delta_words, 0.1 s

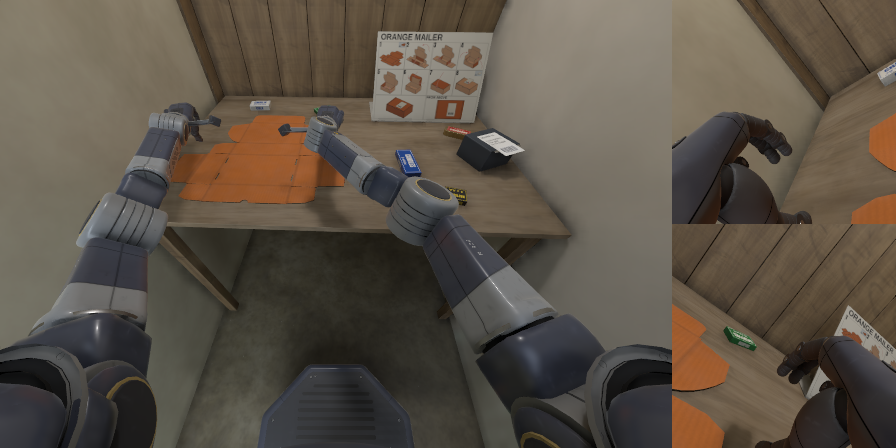R -28 374 717, 7 81 59, 9 -59 80, 66, tips 15 6 125, 24 87 125, 7 88 125, -10 40 66, -21 39 59. L -469 373 733, -21 81 55, 29 59 -76, 57, tips 15 -11 124, 24 -83 126, 6 -83 125, -10 -40 66, -21 -39 60. Base. Head 0 50. Camera 443, 0 77 64, 100 0 0

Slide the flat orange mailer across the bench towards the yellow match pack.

R left 1 down 6 open 1t500499500i500499500m500499500r500500500l501500500 L down 6 open 1t500500500i500500500m501499500r500500500l500500500
